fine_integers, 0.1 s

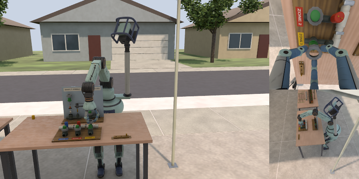R 569 -104 116, -1 0 -100, -90 43 1, 42, tips 0 -29 146, 25 14 146, -25 15 146. Base. Camera 2027 85 685, -97 9 -23, 10 100 -1
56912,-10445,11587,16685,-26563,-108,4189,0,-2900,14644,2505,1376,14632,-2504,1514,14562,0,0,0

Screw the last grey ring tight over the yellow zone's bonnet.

57239,-10801,10921,16960,-26394,28,2705,0,-1529,14157,890,406,13923,-980,675,13898,-11,12,0
